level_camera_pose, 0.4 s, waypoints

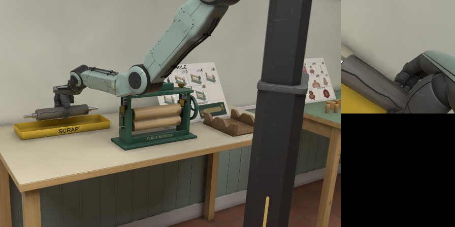R -447 480 1672, -14 97 21, -53 -25 81, 40, tips 19 27 148, 31 86 150, 8 86 149, -14 51 67. Base. Camera 558, 1 27 96, 100 -5 0
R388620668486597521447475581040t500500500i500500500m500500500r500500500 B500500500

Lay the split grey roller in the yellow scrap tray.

R389622668486597521447475581025t503535488i498481495m499483494 B500500499
